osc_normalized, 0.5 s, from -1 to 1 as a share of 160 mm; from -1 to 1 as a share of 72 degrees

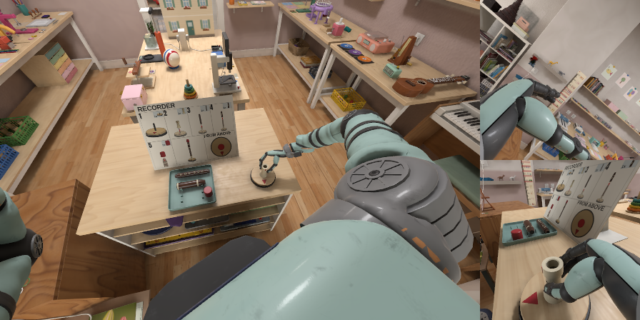R 370 -382 847, -26 67 -70, 92 39 3, 20, tips 13 23 104, 18 56 105, 3 55 106. L 518 256 1464, 100 7 1, 7 -100 -6, 81, tips 13 10 103, 18 -89 104, 3 -89 105. Base. Head -33 52. Camera 67 -43 1498, 50 -33 -80, -54 -84 1

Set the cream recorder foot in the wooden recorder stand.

[0.000, 0.000, 0.000, 0.000, 0.000, 0.000, 0.12, 0.001, -0.042, 0.001, 0.001, 0.055, 0.001, -0.001, 0.058, -0.005, 0.000, 0.000, 0.000, 0.000, 0.000, 0.000, -1.00, 0.000, 0.000, 0.000, 0.000, 0.000, 0.000, 0.000, 0.000, 0.000, 0.000, 0.000, 0.000, 0.000, 0.000]
